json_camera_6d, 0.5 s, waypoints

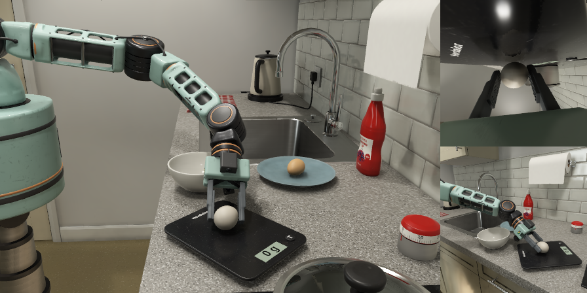R 11 137 681, -2 79 -61, 99 8 8, 45. Camera 387, 0 -95 -32
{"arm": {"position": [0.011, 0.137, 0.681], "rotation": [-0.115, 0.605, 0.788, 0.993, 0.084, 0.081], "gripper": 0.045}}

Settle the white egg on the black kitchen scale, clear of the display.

{"arm": {"position": [0.011, 0.146, 0.684], "rotation": [-0.115, 0.605, 0.788, 0.993, 0.084, 0.081], "gripper": 0.043}}
